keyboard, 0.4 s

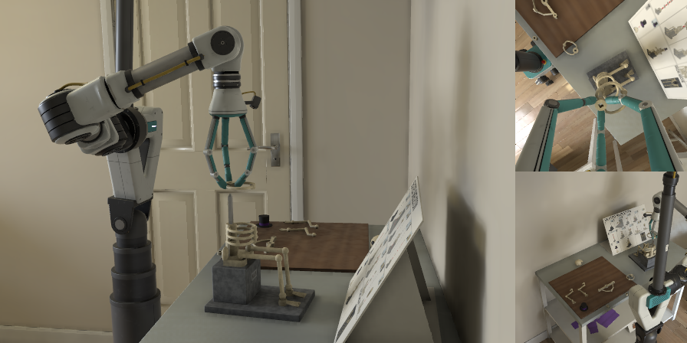R -65 214 1214, 0 100 0, 22 0 -98, 19, tips 0 -16 199, 13 8 199, -14 8 199. Camera 485, 0 16 99, 100 3 0

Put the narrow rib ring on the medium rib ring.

> f12 s1 e1 x15
